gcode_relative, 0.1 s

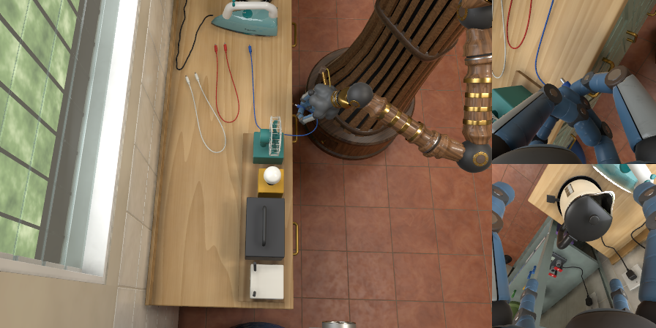R 333 -509 346, 5 0 -100, 75 -66 4, 195, tips 0 -110 179, 109 0 179, 0 109 179, -109 0 179. L 565 80 96, 32 -51 -80, -85 -52 -1, 5, tips 0 6 163, -26 0 111, -1 -19 161, 16 0 142. Base. Camera 1139 537 1560, -18 -25 -95, -83 56 1

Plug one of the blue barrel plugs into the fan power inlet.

T2 G91 G1 X8.2 Y20.0 Z-3.1 A0.1 B0.1 C2.9 S0.0
